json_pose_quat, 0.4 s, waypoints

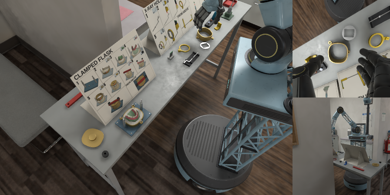R 345 -448 116, 0 3 -100, 75 66 2, 107, tips 0 -66 176, 30 64 178, 0 64 178, -30 64 179. Base. Camera 303 749 924, 20 -53 -83, -93 -36 0
{"arm": {"position": [0.345, -0.448, 0.116], "rotation": [0.003, -0.410, -0.912, -0.013], "gripper": 0.107, "thumb": [0.000, -0.066, 0.176], "index": [0.030, 0.064, 0.178], "middle": [0.000, 0.064, 0.178], "ring": [-0.030, 0.064, 0.179]}, "base": [0.000, 0.000, 0.000]}

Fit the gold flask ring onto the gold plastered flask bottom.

{"arm": {"position": [0.342, -0.463, 0.089], "rotation": [0.000, -0.396, -0.918, -0.010], "gripper": 0.108, "thumb": [0.000, -0.067, 0.176]}, "base": [0.001, 0.000, 0.000]}
